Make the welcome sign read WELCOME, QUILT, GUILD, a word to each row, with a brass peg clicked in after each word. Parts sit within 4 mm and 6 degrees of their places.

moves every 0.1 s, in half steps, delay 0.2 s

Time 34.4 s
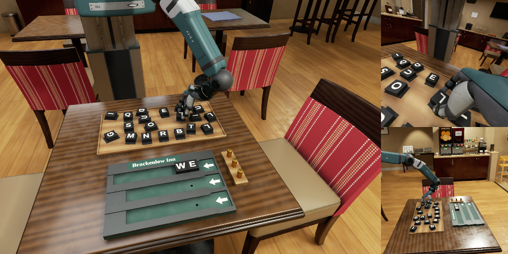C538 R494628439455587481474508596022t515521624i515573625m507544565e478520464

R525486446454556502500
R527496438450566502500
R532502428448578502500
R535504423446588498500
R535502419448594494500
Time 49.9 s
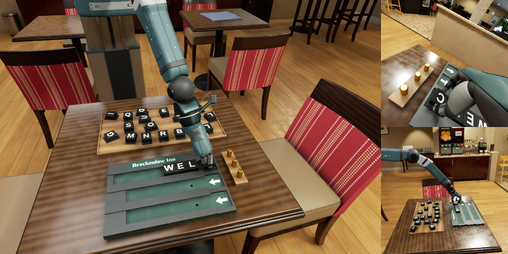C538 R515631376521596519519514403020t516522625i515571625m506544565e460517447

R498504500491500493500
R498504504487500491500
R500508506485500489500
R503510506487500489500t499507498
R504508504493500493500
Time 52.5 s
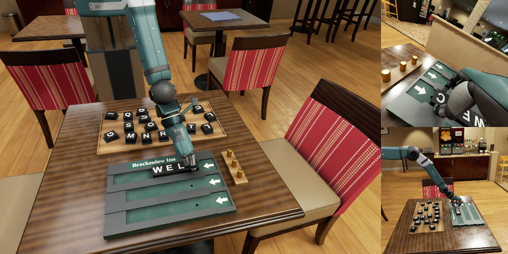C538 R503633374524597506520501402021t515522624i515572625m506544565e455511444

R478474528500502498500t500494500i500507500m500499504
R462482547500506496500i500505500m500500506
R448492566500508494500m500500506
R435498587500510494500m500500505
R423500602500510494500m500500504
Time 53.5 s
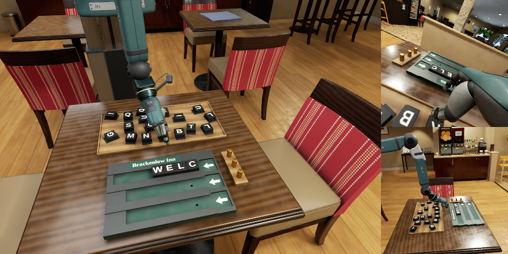C538 R477627408532595502507500400032t515515624i515579625m506544574e450491444

R446502570500510496500
R464502549502508496500
R477502530
R491502513
R498502504500500500500
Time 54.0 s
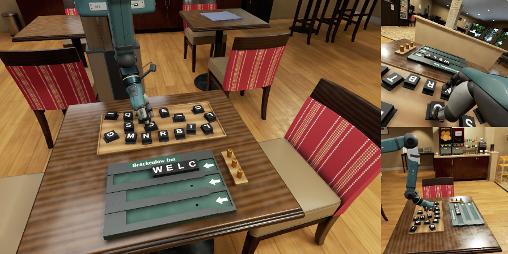C538 R464627426537593499498500400032t515515624i515579625m506544574e448493442

hold
R500500500
R500502500
R500510500
R502520500
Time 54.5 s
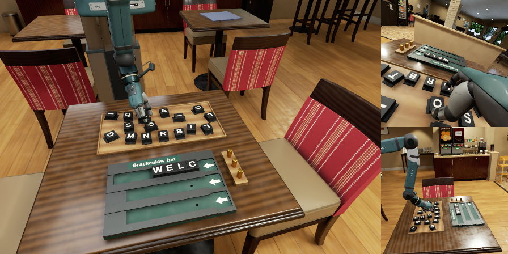C538 R463628427537593499497500400032t515515624i515579625m506544574e448494442

R502526500
R502526500t500501500i500499500
R502520500t501505500i501495500m500500499
R500514500i500495500m500500501
R500508500t500501500i500498500
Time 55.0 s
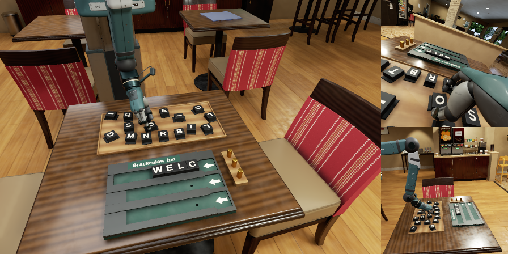C538 R463634427537593499498500400030t515516624i515578625m506544574e448499441

R500504500t500504500i500496500m500500499
Ri500496500m500499500
Ri500496500
Rt500499500i500499500m500500501
Rt500504499i500496499m500500499
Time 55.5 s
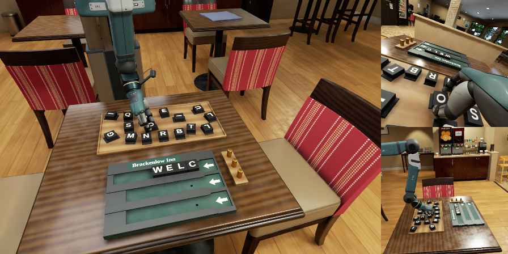C538 R463635427537593499498500400023t515520624i515573625m506543574e448501441

Rt500506499i500494499m500500497
Rt500507499
R500500500500498502500i501494499m500500497
R500500500500494506500m500500497
R502500498499488510500m500500497
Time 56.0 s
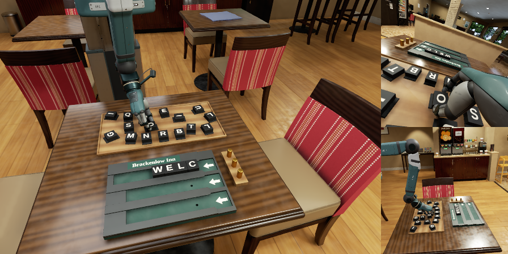C538 R463635427536593499498500400021t515521624i515572625m506543571e448501441

R504500498498476520500m500500497
R506500499498464530500
R508500501493450538500m500500497
R508498501488438543500
R508498503482432545500
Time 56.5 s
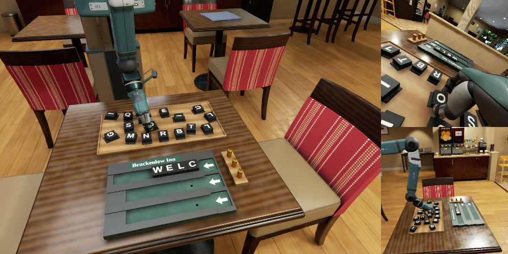C538 R464635427512599503529499404020t515522624i516571625m507543566e450496442

R508500505476430542500m500501499
R507502507471432538500
R505502508467436535500
R503502508469446530500
R501502508472458522500
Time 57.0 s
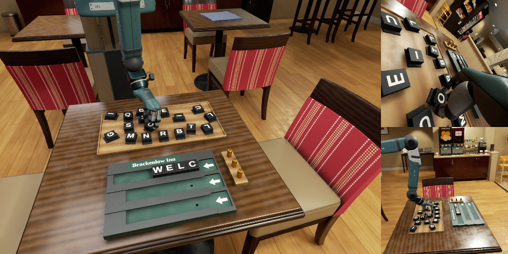C538 R464635427483596480575499434020t515522624i516571625m507544565e454496445

R501502506479472514500
R502502504485482509500
hold
hold
hold
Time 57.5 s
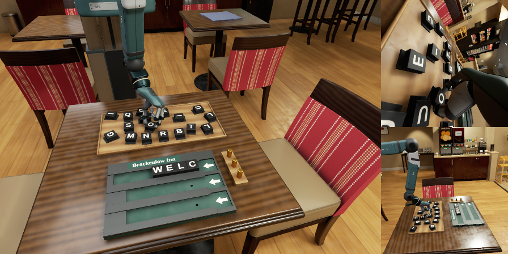C538 R464635428479589459589500454020t515522624i516570625m507544565e457500446

Rt500503500i500497500
R500498498t499500500i500500501
R500496500t500498500i500502500
R500494500t500496500i500504500
R498488500502506496500t500493500i500507499m500500502
R498480498505514490500i500506500m500499505
R496472498510526479500m500500506
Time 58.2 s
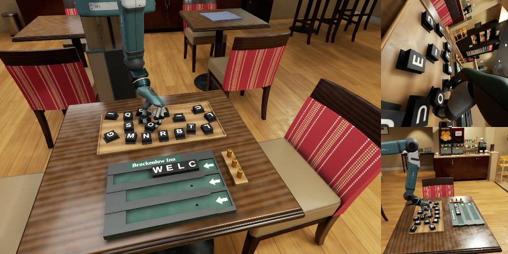C538 R464634428479589460588499452026t515518624i515575625m507544565e456498446

R494468496517538469500m500500506
R492476495523554460500i500501500m500500504
R491486493526564452500m500500503
R486494495527570446500
R486498495527570444500
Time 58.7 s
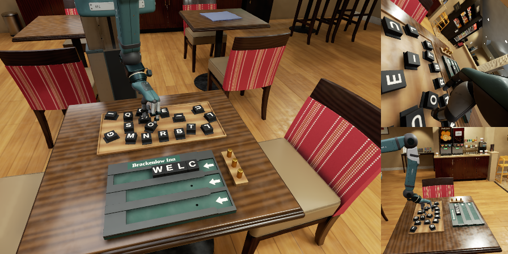C538 R463628428496598481561487422032t515514624i515579625m506544573e452492444

R486502497527570444500
R486502499525566446500
R486502499520556451500
R490502501515546461500
R492502501510532473500
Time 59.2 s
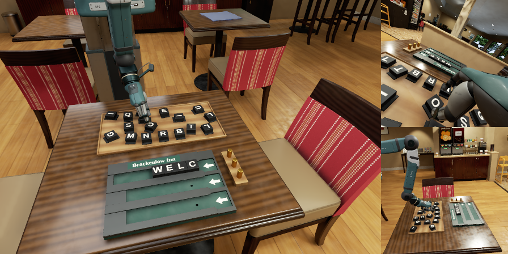C538 R462628428536593493501493400032t515514624i515579625m506544574e447496441

R494502500507520483500
hold
hold
R500500500500500500500
hold
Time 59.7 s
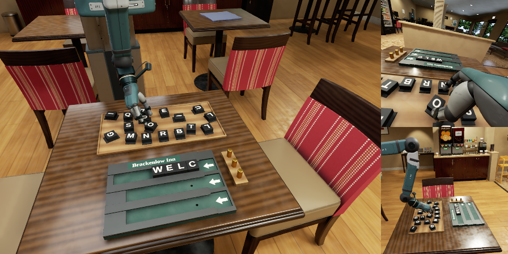C538 R461628428548587492483500401032t515514624i515579625m506544574e446498440

hold
R502506500
R504512500500498502500
R506516499500496502500
R508514499500496502500
R506514499
R504514498500498502500t501501500i500499500
R502514500t501505500i500495500m500500499
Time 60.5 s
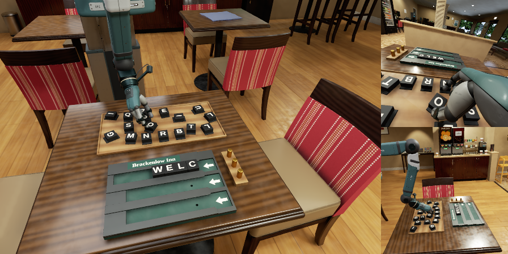C538 R463631428547588493486500401032t515514624i515579625m506544574e448501441

R500514500t500503500i499497500m500500501
R500510500t500504500i500497500m499500500
R500506500t500503500i500496500m500500501
R500504500t500505500i500495500
Ri500495500
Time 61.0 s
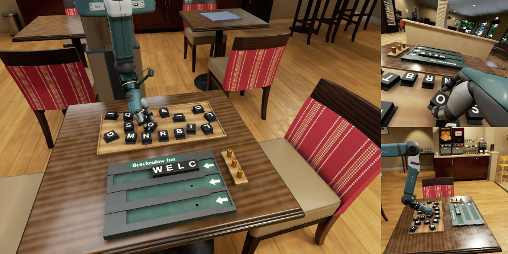C538 R463634427547588493486500401025t515519624i515575625m506544574e448504440

Rt500503500i500495500
Rt500501500i501497500
Rt500505499i501494499m500500497
hold
Rt500507499i500493499m500500497
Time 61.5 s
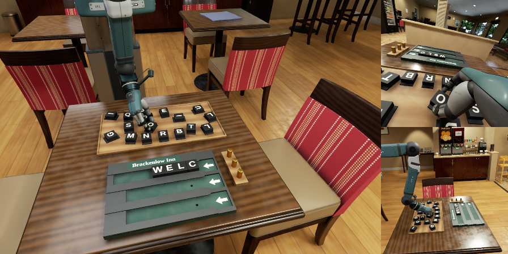C538 R463635427547588493486500401022t515520624i515571626m507544574e448504440

Rm500500497
R500498500m500500497
R500488500m500500497
R502476498
R515462487502496502500m500500497
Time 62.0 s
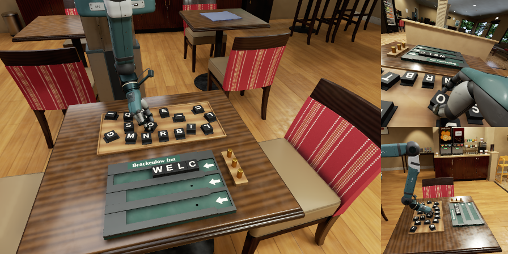C538 R463634427547588493486500401021t515521624i515571626m507544569e448504440

R530456472503490506500
R552462452505484510500
R572474434505480514500m500501498
R593486415507476517500
R608494403508472519500
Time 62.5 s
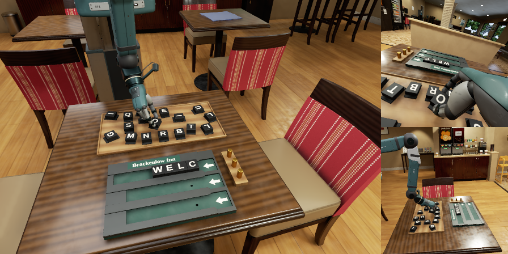C538 R475625416540592502498502400021t515521624i515571626m507544565e450490444

R615496395508470521500
R615498397508470521500
R613498399508472521500
R606500402508474519500
R591502417507478515500
